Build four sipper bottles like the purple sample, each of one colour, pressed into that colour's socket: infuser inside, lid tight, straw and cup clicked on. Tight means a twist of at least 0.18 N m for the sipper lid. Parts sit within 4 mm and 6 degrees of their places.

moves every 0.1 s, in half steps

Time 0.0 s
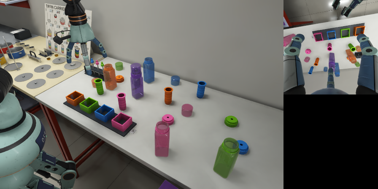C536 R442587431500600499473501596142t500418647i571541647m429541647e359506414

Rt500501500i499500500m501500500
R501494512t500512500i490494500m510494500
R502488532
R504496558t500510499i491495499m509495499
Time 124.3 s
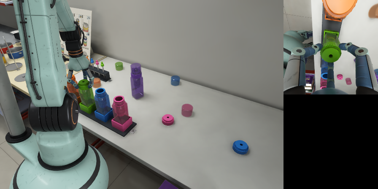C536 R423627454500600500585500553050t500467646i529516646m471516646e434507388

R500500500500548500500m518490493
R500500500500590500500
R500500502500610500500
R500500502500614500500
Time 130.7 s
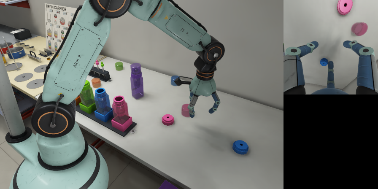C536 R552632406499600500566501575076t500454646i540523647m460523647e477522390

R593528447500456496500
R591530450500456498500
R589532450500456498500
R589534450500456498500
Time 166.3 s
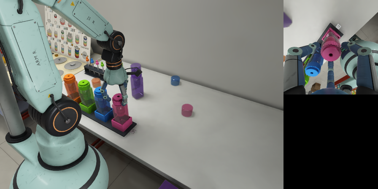C536 R469626422500600500455500411066t500459646i535520646m465521646e427505371

R500502500500450500500
R500504502500406500500
R500502502500386498500
R500500500500382498500
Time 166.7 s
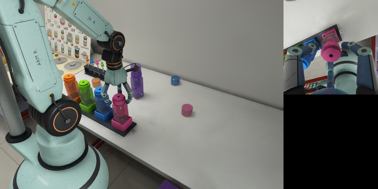C536 R469626422500600500512500401066t500459646i535520646m464520646e427505372

R498500498500382500500
R498500498500380500500
R500500498500382500500
R500500500500382500500
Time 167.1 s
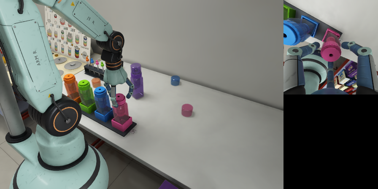C536 R468626422500600500585500447066t500459646i535520646m464520646e427505371

R500500500500380500500
R500500500500382500500
R500500498500382500500
R502500498500384500500
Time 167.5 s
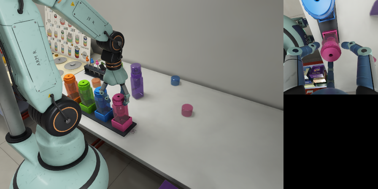C536 R468626422500600500594500534066t500459646i535520646m464520646e427505371

R502500500500382500500
R500500500500382500500
R500500500500382500500
R502500500500380500500
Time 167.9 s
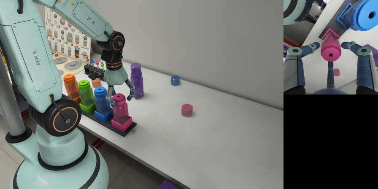C536 R469626421500600500533500595066t500459646i535520646m464520646e427505371

R502500500500382498500
R500500500500380498500
R500500500500382500500
R500500502500382500500
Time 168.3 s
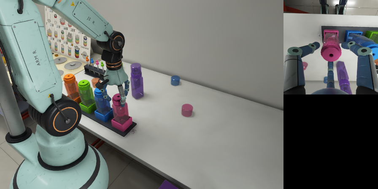C536 R469626421500600500447500585066t500459646i535520646m464520646e427505372

R500500502500380500500
R500500500500382500500
R500500500500382500500
R500500502500382498500
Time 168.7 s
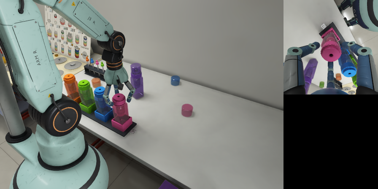C536 R469626422500600500401500511066t500459646i535520646m464520646e427505372

R500500502502382498500
R500500500502390500500
R500500500500430500500
R500500500
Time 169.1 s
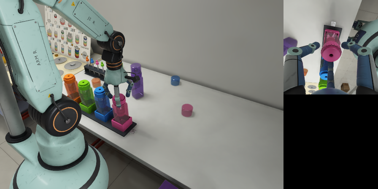C536 R469626422500600500419500441066t500459646i535520646m464520646e427505372

hold
hold
R500500500500500500500t500511500i490495500m510495500
hold
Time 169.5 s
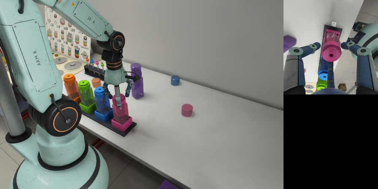C536 R469626422500600500420500439056t500464646i531518646m468518646e427505372

Rt500511500i490495500m510495500
Rt500499500i497499499m502499499
Rt500504498i491495497m508495497
Rt500509496i485491494m515492494
R500500500500528500500t500510496i484491494m515492494
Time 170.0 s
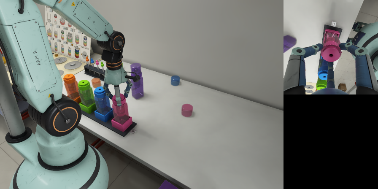C536 R469626422500600500419500442050t500468646i530516646m471517646e427505372

R500500500500574500500
R502500500500606500500t500509497
R502500500500618500500
R500500500500618500500i484493494
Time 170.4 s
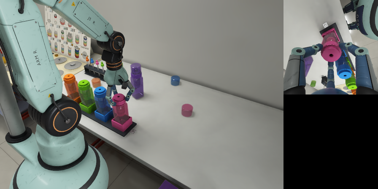C536 R469626422500600500401500516050t500468645i530516646m471517646e427505372

R500500500500620500500m514492495
R500500500500620502500
R500500500500620502500
R500500500500620500500
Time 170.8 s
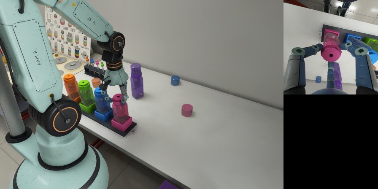C536 R469627422500600500451500587050t500468645i530516646m471516646e427505372

R500500500500620500500
R500500500500618500500
R500500500500618500500
R500500500500620500500
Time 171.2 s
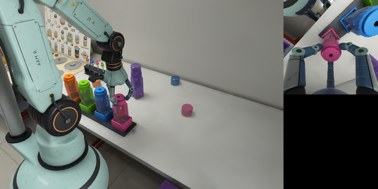C536 R469627421500600500538500592050t500468645i529516646m471516646e427505372

R500500500500618502500
R500500500500618502500
R500500500500618500500
R500500500500618500500
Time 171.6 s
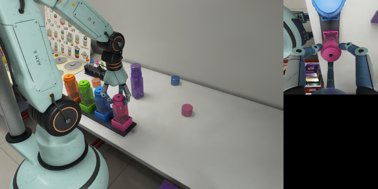C536 R468627422500600500596500528050t500468645i529516646m471516646e427505372

R500500500500618500500
R500500502500620500500
R500500502500620500500
R500500500500618500500
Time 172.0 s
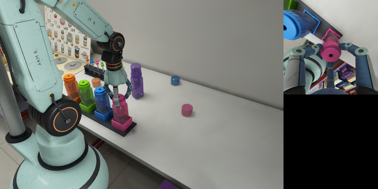C536 R468627422500600500582500443050t500468645i529516646m471516646e428505372

R500500500500618500500
R500500500500618500500
R500500500500618500500
R502500502500620500500
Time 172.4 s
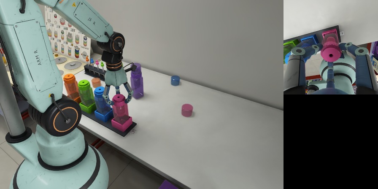C536 R469627422500600500506500400050t500468645i529516646m471516646e428505372

R502500502500618500500
R500500500500592500500
R500498500500546500500
hold
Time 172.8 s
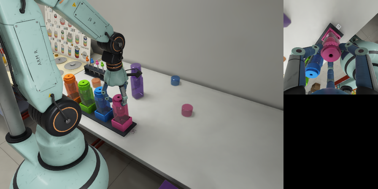C536 R469627422500600500454500411050t500468645i529516646m471516646e428505372

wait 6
Rt500505499i492497498m508497498
Rt500499500i499500500m501500500
R500498502t500498500i502501500m498501500
Rt500496500i503502500m497502500
Rt500494500i505503500m495503500
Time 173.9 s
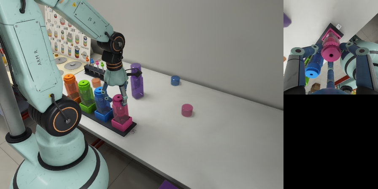C536 R469627422500600500455500411055t500465646i531518646m469517646e428505372

Rt500495501
Rt500496501
hold
R500500500500474500500
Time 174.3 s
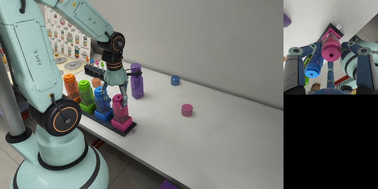C536 R469627422500600500455500411065t500460647i535520646m465520646e428505372

R500500500500428500500
R498500498500396500500
R498500498500386500500
R500500500500384500500
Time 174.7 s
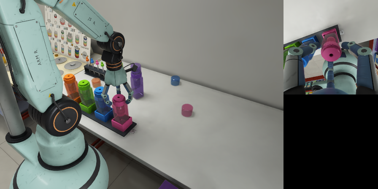C536 R468627422500600500521500402065t500460647i535520646m465520646e428505372

R500500500500386500500
R500500500502386500500
R500500498502384500500
R500500498500412500500
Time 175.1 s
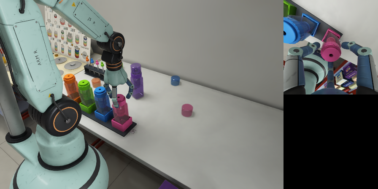C536 R468627422500600500588500453065t500460647i535520646m465520646e427505372

R500500500500458500500
hold
hold
hold
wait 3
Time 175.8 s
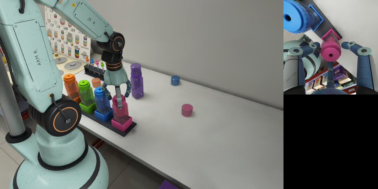C536 R468627422500600500595500470065t500460647i535520646m465520646e427505372

R500502500
hold
hold
hold
Rt500512500i490494500m510495500
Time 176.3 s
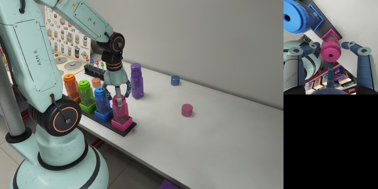C536 R468627422500600500595500469065t500460647i535520646m465520646e428505372

hold
Rt500507500i490495500m510495500
Rt500503499i496498499m505497499
Rt500509496i489494495m512493495
Rt500515494i482490492m519489492
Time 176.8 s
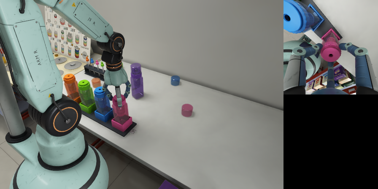C536 R468627422500600500595500469051t500467647i529516646m471517646e427505372

R500500500500526500500
R500500500500572500500
R500500500500602500500
R500498500500612500500
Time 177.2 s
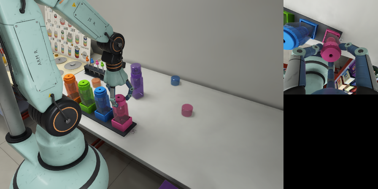C536 R468627422500600500564500423050t500468646i529516646m471517646e428505372

R500498500500614500500
R500500500500614500500
R500498500500616500500m517488492
R500498500500614500500
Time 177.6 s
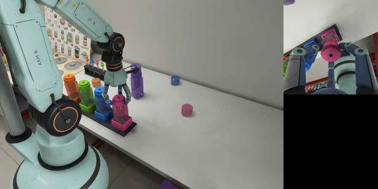C536 R468627422500600500484500401050t500468646i530513646m473519646e428505372

R500498502500588500500
R502498500500544500500i478498493m512482493
R502498500500514500500i475502493m510479494
Ri475504493m509477493
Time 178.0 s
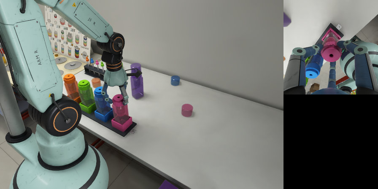C536 R469627422500600500456500410050t500468646i532509646m475523646e428505372

Ri475505493m509476493
R500502500t500517494i471504491m513473490
R498508500i470504490m515472489
R498514500i470504490m515471488
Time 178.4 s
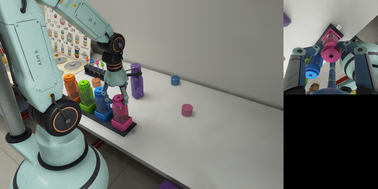C536 R469628422500600500456501410049t500469646i531510645m474522645e428505373

R498520500i470505490m514470489
R498522500t500517494i475494491m520481491
R498522500
hold
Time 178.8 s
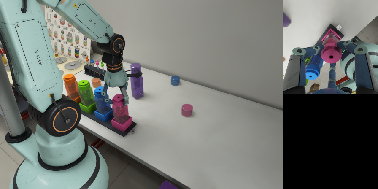C536 R469628422501600501456501410049t500470645i531509644m475523645e429505373

hold
R498522498498498502500
R498522498498492502500
hold
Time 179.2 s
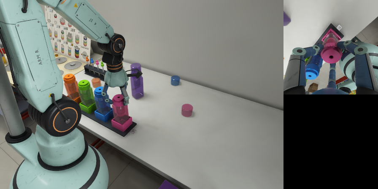C536 R469628422500600500459500409049t500470645i531509644m474523645e429505374

hold
Rt500512496i482494494m516487494
Rt500504499i493498499m506495499
Rt500499500i501500500m499500500
Rt500497500i502502501m497501501
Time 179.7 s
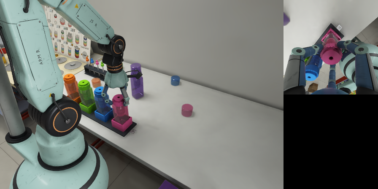C536 R469630422500600500459500409052t500468645i532509644m473523645e429505374

Rt500496500i503503500m496502500
Rt500493500i504507501m493500501
Rt500493501i503509501m494498501
Rm496497501
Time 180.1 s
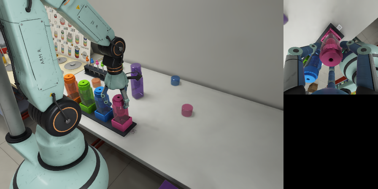C536 R469631422500600500459500409064t500461646i536517645m466523646e430505375

R500498500t500498501i500505501m498497501
R500482500
R500462500
R500444500
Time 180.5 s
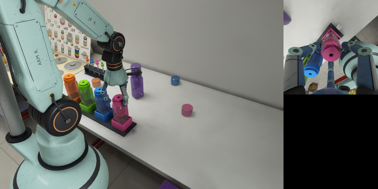C536 R469625422500600500459500409066t500459646i536520646m465521646e428505372

R498438500
R500450500
R500468500500498500500
R500486500
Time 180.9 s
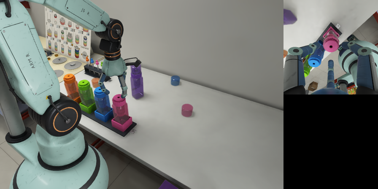C536 R469616422500600500459500409066t500459646i536520646m465521647e422505366

hold
R500500500
hold
B501500500
B508500500
B520500500
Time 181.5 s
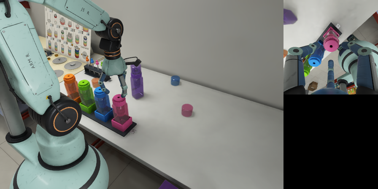C536 R469615422500600500459500409066t500459646i536520646m465521647e422506366

B526500501
B521500501
hold
hold
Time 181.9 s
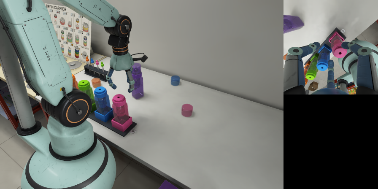C536 R475616431500600500460499409066t500459646i536520646m465521647e427505373

hold
hold
hold
hold
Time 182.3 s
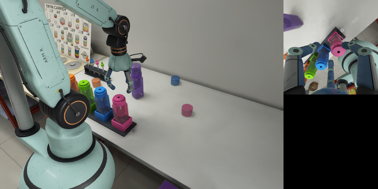C536 R474616429500600500460500409066t500459646i536520646m465521647e427505372

hold
R488486521500480500500t500504500i496498500m504497500
R480474551500458500500t500512500i490495500m510494500
R470480576500450500500t500512500i490495500m510494500
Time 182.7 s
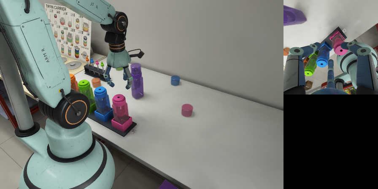C536 R471613434500600500474500404057t500464646i532518646m468518647e429505372

R462492593500450500500t500512500i490494500m510494500
R459500599500450502500t500505500i492495500m504497500
R457504601500450502500t500505500i496498500m504497500
R457508601502450502500i496498500m503498500
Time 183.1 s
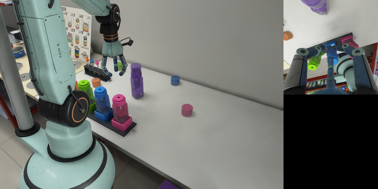C536 R462612455501600499512499401035t500475646i522513646m477513647e438506384

R457510601502450502500t500505499i495497498m507496498
R459510601502452502500t500501500i498499500m502499500
R459510601502452502500t500506498i494496497m507496497
R459512603502450502500t500499501i501501501m499501501
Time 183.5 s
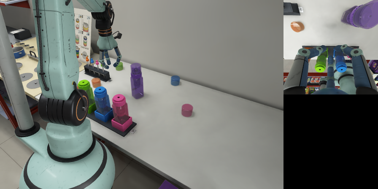C536 R453614477501600499547499412026t500479646i518511645m482510646e442509402

R459514601502450502500
R457514601502450502500i503502502
R457516601502450502500
R461518601502450502500t500499500
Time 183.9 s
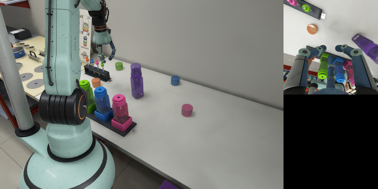C536 R443617499500600499576499435029t500478647i519512646m481511647e442516421

R461520601502450500500
R459522599502450500500
R461528597502450502500
R469536580502450502500
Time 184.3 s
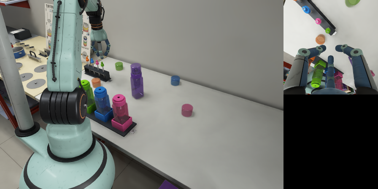C536 R434621520500600499595499468030t500477647i520512647m481511647e438528439

R478538557502454502500
R489526529502472500500
R497510510502490500500
hold
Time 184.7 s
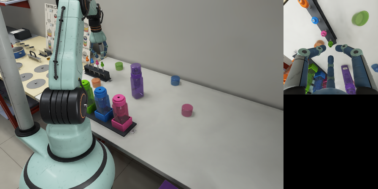C536 R430627528500600500600500490030t500477647i520512647m481511647e436535446

hold
hold
hold
R500522498
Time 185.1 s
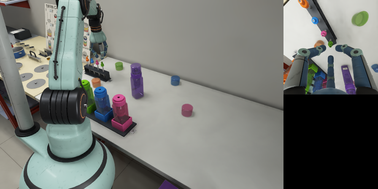C536 R430627528500600500599500490030t500477647i520512647m481511647e437535446

R498542496
R498548498
R500540500
R500524500
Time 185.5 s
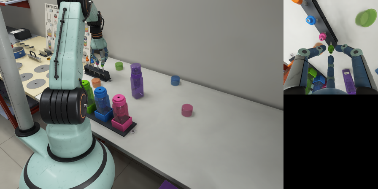C536 R430637528500600500600500490030t500477647i520512647m481511647e437537448

hold
R500500498
hold
Rt500506500i496497500m504498500
